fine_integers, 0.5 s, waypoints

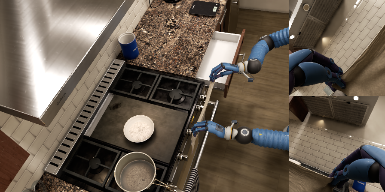R 873 -301 1059, 84 -4 -53, 46 -46 76, 0, tips 5 40 142, 16 42 141, 8 51 147, -11 43 138. L 1116 -55 1048, 69 -42 -59, -43 43 -80, 0, tips 12 -41 142, 22 -49 142, 6 -52 142, -10 -44 137. Camera 1418 564 2310, -9 -61 -79, -92 36 -17
87298,-30085,105950,20321,12094,10864,0,488,3981,14174,1647,4173,14133,764,5082,14710,-1097,4258,13785,111587,-5504,104777,-10364,21978,-10231,0,1192,-4091,14248,2216,-4898,14216,595,-5217,14208,-1042,-4434,13749

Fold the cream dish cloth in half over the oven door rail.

89071,-32407,102950,20288,12082,10812,0,1746,6786,13674,1799,2783,13429,488,3441,13734,-1090,4220,13767,113544,-7363,101777,-10184,21937,-11052,0,1690,-6724,13693,1940,-3478,13547,595,-4263,13783,-1043,-4520,13752
